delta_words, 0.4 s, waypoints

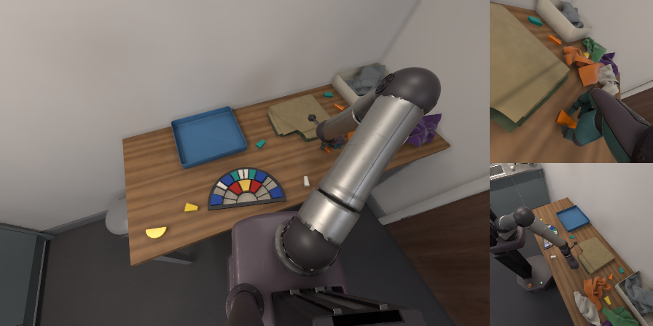R 398 781 537, 0 100 0, 86 0 51, 14, tips 15 26 124, 15 68 125, 6 43 74, -10 40 66, -21 39 59. Base. Camera 804, 0 87 49, 100 0 0

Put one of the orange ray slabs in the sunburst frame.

R left 1 down 6 tipaway 0 close 9t500506501i500494500m500500501l500500500
